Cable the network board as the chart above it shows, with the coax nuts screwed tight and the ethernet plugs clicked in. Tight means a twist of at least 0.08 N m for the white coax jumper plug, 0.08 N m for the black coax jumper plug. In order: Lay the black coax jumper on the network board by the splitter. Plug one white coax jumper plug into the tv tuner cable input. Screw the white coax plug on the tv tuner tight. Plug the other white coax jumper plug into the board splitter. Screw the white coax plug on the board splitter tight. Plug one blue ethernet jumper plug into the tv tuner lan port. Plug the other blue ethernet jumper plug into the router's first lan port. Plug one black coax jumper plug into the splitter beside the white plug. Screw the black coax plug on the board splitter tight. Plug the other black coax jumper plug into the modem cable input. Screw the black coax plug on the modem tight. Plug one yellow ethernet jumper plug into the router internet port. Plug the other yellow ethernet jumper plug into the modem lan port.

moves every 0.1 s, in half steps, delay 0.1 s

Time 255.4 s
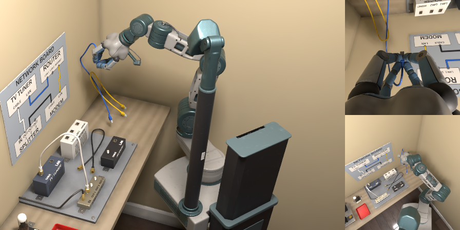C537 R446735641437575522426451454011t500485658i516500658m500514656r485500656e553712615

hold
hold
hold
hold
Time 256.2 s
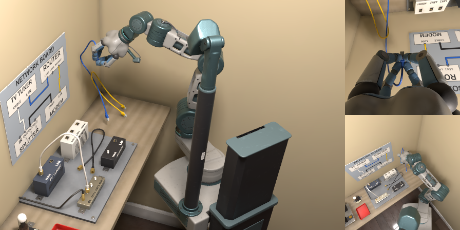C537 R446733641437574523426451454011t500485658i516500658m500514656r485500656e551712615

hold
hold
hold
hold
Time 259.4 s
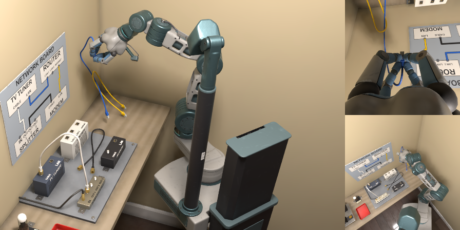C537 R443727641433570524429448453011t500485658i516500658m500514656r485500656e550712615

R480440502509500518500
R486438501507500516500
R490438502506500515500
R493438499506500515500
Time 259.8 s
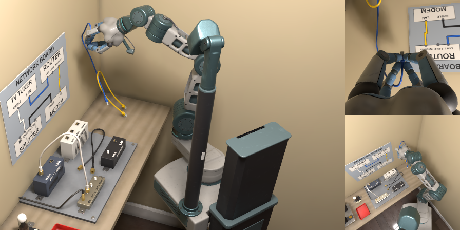C537 R439716641425561527435443450011t500485658i516500658m500514656r485500656e547712613

R494438498506500515500
R497436497506500515500
R498438499506500515500
R498444499506500515500
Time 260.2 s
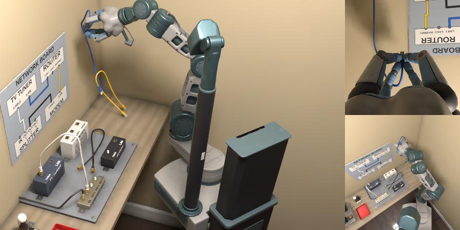C537 R437701641418550529443437447011t500485658i516500658m500514656r485500656e544712611

R498452499505500512500
R500464497504500508500
R500476497503502505500
R500486500
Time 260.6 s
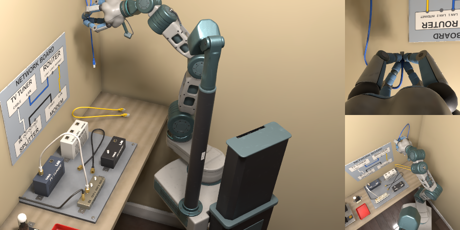C537 R437690641415542531448434445011t500485658i516500658m500514656r485500656e541712609

hold
hold
R500500500
hold
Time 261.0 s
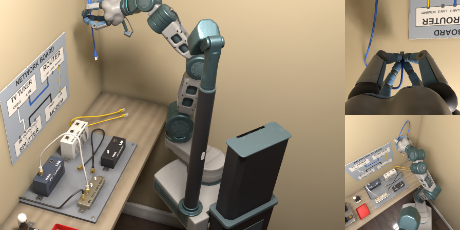C537 R437688641414541532449434445011t500485658i516500658m500514656r485500656e540712608

hold
hold
hold
hold
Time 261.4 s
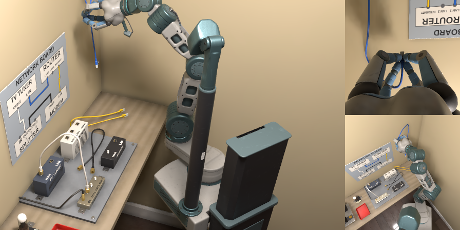C537 R437688641414541532449434445011t500485658i516500658m500514656r485500656e540712608

hold
hold
hold
hold
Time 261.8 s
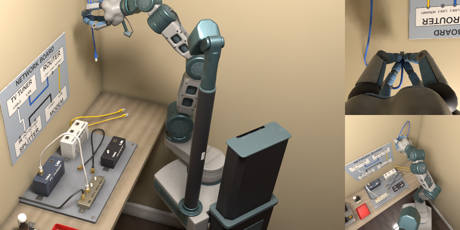C537 R437688641414541532449434445011t500485658i516500658m500514656r485500656e540712608

hold
hold
hold
hold
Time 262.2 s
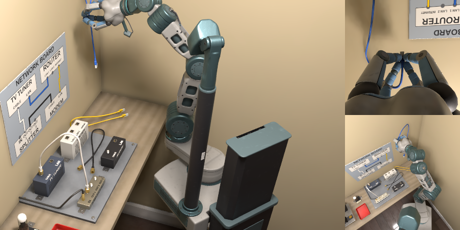C537 R437688641414541532449434445011t500485658i516500658m500514656r485500656e540712608

hold
hold
hold
hold
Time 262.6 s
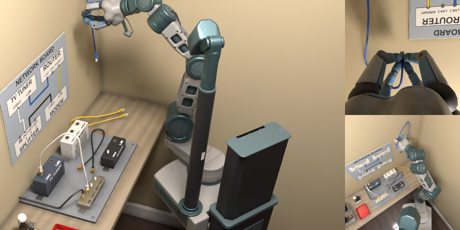C537 R437688641414541532449434445011t500485658i516500658m500514656r485500656e540712608

hold
hold
hold
hold
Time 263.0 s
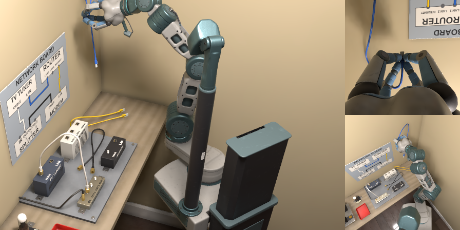C537 R437688641414541532449434445011t500485658i516500658m500514656r485500656e540712608

hold
hold
hold
hold
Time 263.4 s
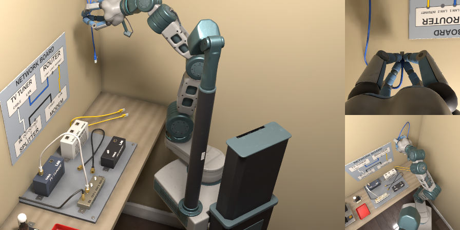C537 R437688641414541532449434445011t500485658i516500658m500514656r485500656e540712608

hold
hold
hold
hold
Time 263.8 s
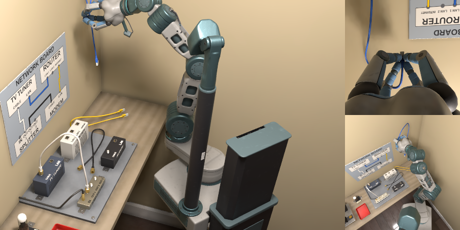C537 R437688641414541532449434445011t500485658i516500658m500514656r485500656e540712608

hold
hold
hold
hold
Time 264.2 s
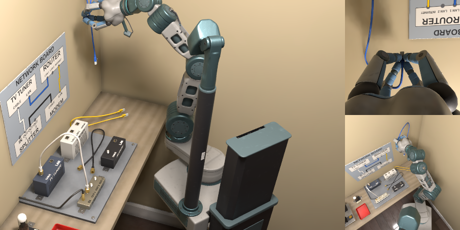C537 R437688641414541532449434445011t500485658i516500658m500514656r485500656e540712608

hold
hold
hold
hold
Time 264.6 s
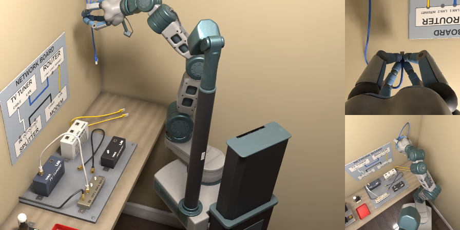C537 R437688641414541532449434445011t500485658i516500658m500514656r485500656e540712608

hold
hold
hold
hold
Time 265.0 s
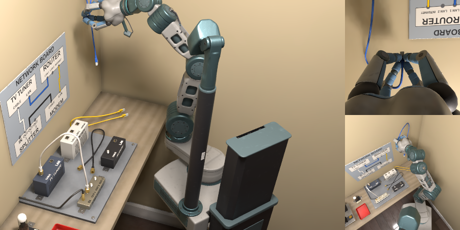C537 R437688641414541532449434445011t500485658i516500658m500514656r485500656e540712608

hold
hold
hold
hold
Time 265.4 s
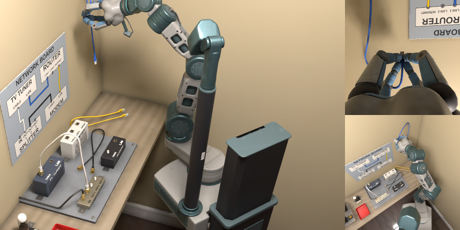C537 R437688641414541532449434445011t500485658i516500658m500514656r485500656e540712608

hold
hold
hold
hold
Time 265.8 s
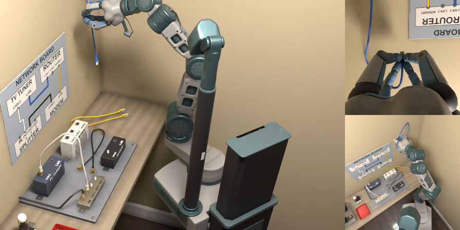C537 R437688641414541532449434445011t500485658i516500658m500514656r485500656e540712608

hold
hold
hold
hold
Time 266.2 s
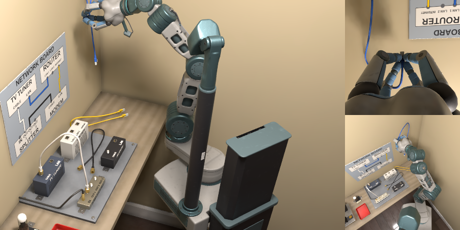C537 R437688641414541532449434445011t500485658i516500658m500514656r485500656e540712608

hold
hold
hold
hold
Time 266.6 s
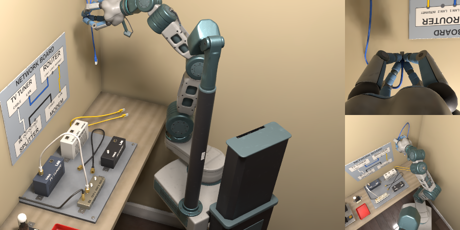C537 R437688641414541532449434445011t500485658i516500658m500514656r485500656e540712608

hold
hold
hold
hold
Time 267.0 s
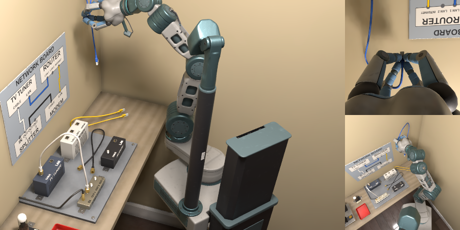C537 R437688641414541532449434445011t500485658i516500658m500514656r485500656e540712608

hold
hold
hold
hold
